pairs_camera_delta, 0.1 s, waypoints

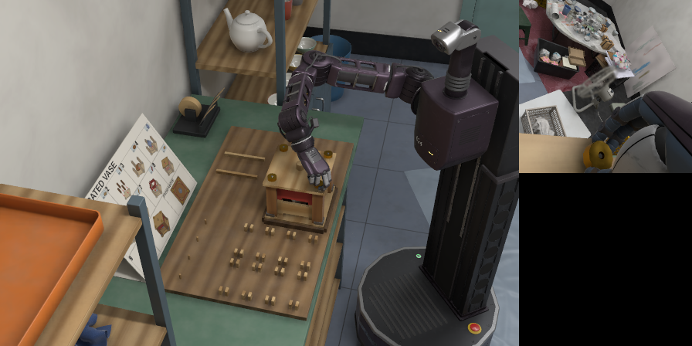R 166 29 1872, 3 74 68, 63 51 -58, 19, tips 12 23 104, 20 55 105, 5 55 105, -8 34 52, -17 33 47. Base. Camera 1468, -4 -74 -67

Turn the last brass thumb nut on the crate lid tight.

position x=+0 y=-1 z=+0 rotation rx=+0.4 ry=+20.6 rz=+18.4 grip=-14 thumb thumb_x=+2 thumb_y=+10 thumb_z=-3 index index_x=-1 index_y=-6 index_z=-2 middle middle_x=+0 middle_y=-5 middle_z=-2 ring ring_x=+0 ring_y=+0 ring_z=-1 little little_x=+0 little_y=+0 little_z=-2 | base forward=+0 left=+0 turn_left=+0.0
